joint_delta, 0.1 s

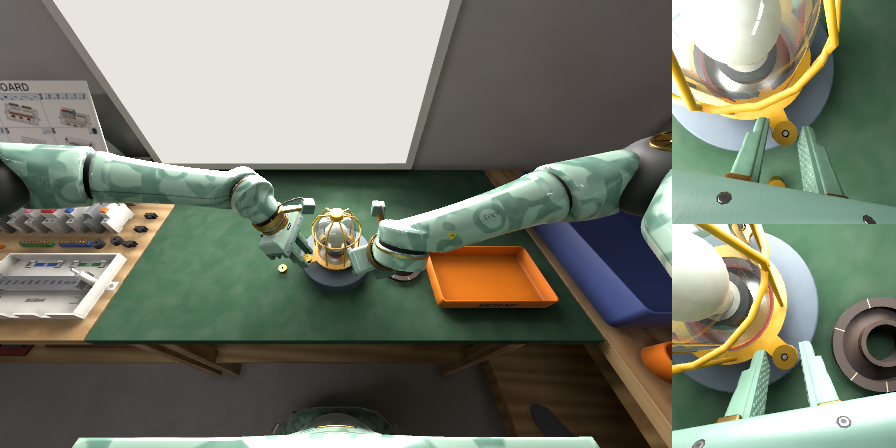R joints 102 28 -117 123 -153 76 68, 447 -69 69, 42 15 -90, 35 -94 1, 29. L joints 104 33 -118 102 -86 51 -56, 458 73 68, -8 -42 -90, -98 17 0, 29. Torso joints 293. Base. Head 0 49. Camera 161 0 526, 66 0 -75, 0 -100 0

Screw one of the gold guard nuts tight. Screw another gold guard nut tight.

R519549478494583347306506 L522518471583331423888503 B500500500
